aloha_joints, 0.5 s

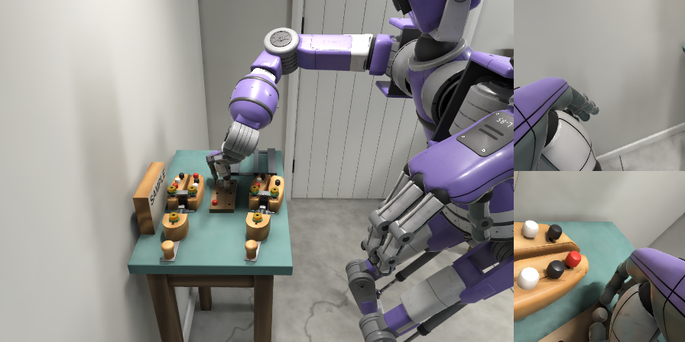R joints 123 19 -122 92 -118 88 -39, 554 -138 12, 3 -5 -100, 50 -86 6, 13, tips 17 27 106, 17 66 108, 6 44 74, -10 40 66. L joints 130 120 -55 129 101 -92 21, 269 441 332, 0 0 -100, -98 -18 0, 96, tips 15 12 123, 21 -106 124, 4 -106 125, -13 -107 122. Torso joints 373. Base. Camera 438 709 573, 1 -85 -52, -100 -1 0
[2.272, 2.096, -0.964, 2.251, 1.766, -1.602, 0.366, 1.00, 0.015, 0.012, 0.123, 0.021, -0.106, 0.124, 0.004, -0.106, 0.125, -0.013, -0.107, 0.122, 2.140, 0.331, -2.136, 1.607, -2.056, 1.540, -0.684, 0.14, 0.017, 0.027, 0.106, 0.017, 0.066, 0.108, 0.006, 0.044, 0.074, -0.010, 0.040, 0.066, 0.373, 0.000, 0.000, 0.000]

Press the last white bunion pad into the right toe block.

[2.272, 2.096, -0.964, 2.251, 1.766, -1.602, 0.366, 1.00, 0.015, 0.012, 0.123, 0.021, -0.106, 0.124, 0.004, -0.106, 0.125, -0.013, -0.107, 0.122, 2.138, 0.329, -2.136, 1.606, -2.058, 1.539, -0.683, 0.06, 0.018, 0.032, 0.106, 0.018, 0.060, 0.108, 0.006, 0.044, 0.074, -0.010, 0.040, 0.066, 0.373, 0.000, 0.000, 0.000]
